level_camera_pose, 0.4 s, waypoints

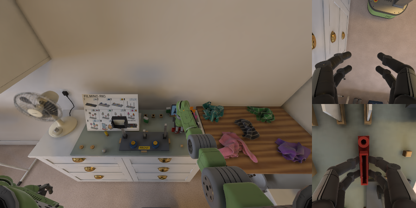R 172 792 530, -1 100 1, 0 1 -100, 11, tips 18 -13 146, 18 14 146, -18 14 146, -18 -13 146. L -548 742 79, 0 100 0, 16 0 -99, 59, tips 18 38 146, 18 -37 147, -18 -37 147, -18 37 147. Base. Camera 845, 0 70 72, 100 0 0
R543698382499600501500501400011t500500500i500500500m500500500r500500500 L363685270500600500516500401059t500500500i500500500m500500500r500500500 B500500500

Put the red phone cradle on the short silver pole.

R543690382499600500500500400000t500521489i500468482m500470483r500530484 L363685270500600500516500401058
